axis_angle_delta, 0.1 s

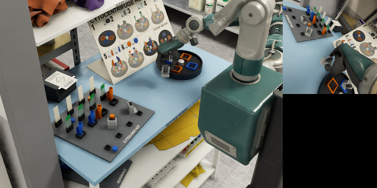R 527 -255 100, -1 9 -100, 71 71 6, 16, tips 15 25 124, 15 68 125, 7 45 62, -10 42 56, -22 42 51. Base. Camera -343 834 1113, 52 -56 -64, -74 -68 0

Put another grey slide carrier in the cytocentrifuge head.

position: 1.3 -5.7 -0.1; rotation: 0.15 0.01 -0.99 8.1; gripper: 0.1; thumb: 0.1 1.2 -0.3; index: 0.2 -1.1 -0.3; middle: 0.0 0.0 0.0; ring: 0.0 0.0 0.0; little: 0.1 0.0 0.0
base: 0.0 0.0 0.0
